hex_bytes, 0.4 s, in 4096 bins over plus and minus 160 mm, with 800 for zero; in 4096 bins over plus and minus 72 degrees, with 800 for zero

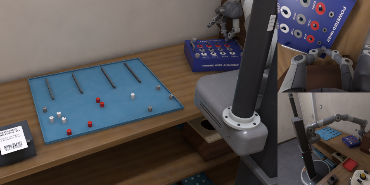R 457 647 1536, 0 100 0, -42 0 91, 9, tips 0 -17 176, 30 124 158, 0 15 178, -30 125 157. Base. Camera 1549, 0 55 84, 100 0 0

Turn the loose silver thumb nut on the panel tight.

80880377F8047FF498F428008008008008008008007F3807800800800800800800
